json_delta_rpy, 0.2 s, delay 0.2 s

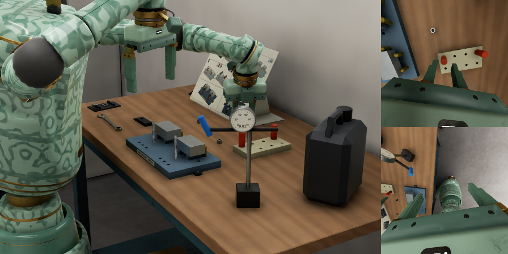R 397 -334 333, -1 0 -100, -61 -79 0, 110. L 612 60 99, -3 16 -99, 99 17 0, 34. Base. Camera 525 -1628 716, -3 93 -35, 100 3 -1

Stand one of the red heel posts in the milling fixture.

{"left": {"position": {"x": 0.3, "y": -1.1, "z": -16.5}}}
